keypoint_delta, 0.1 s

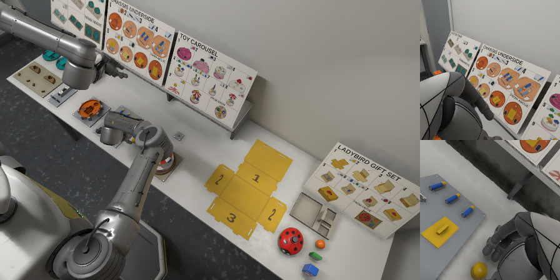R -346 1178 641, 0 100 0, 49 0 87, 34, tips 14 26 134, 26 76 135, 7 76 135, -11 44 71. L -303 752 702, 54 79 30, 49 0 -87, 15, tips 15 -29 134, 16 -73 135, 7 -47 80, -11 -43 71. Base. Camera 2015, 4 88 48, 100 -4 0

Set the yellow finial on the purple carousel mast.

R500514500502501506498501498t500500500i500500500m500500500r500500500 L500500500497501504501501496t500500500i500500500m500500500r500500500 B500500500
